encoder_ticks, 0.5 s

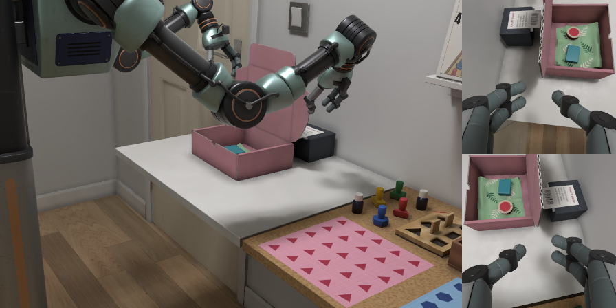R joints 42 15 77 47 -108 12, 626 -224 209, 14 53 -84, 99 -8 12, 33, tips 0 -26 146, 12 25 147, -12 24 146. L joints 43 14 76 46 -108 13, 630 215 214, 14 -53 -84, -99 -7 -12, 34, tips 0 26 145, 12 -25 146, -12 -25 147. Torso joints 742. Base. Camera -291 -1184 561, 52 78 -35, 84 -55 3
2525,2220,2921,2584,819,2190,33,0,-26,146,12,25,147,-12,24,146,2537,2203,2913,2569,814,2193,34,0,26,145,12,-25,146,-12,-25,147,742,0,0,2048

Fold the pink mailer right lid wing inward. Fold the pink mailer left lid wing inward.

2538,2213,2907,2572,817,2191,33,0,-26,146,12,25,147,-12,25,146,2542,2201,2905,2565,814,2191,33,0,26,145,12,-25,146,-12,-24,146,742,0,0,2048
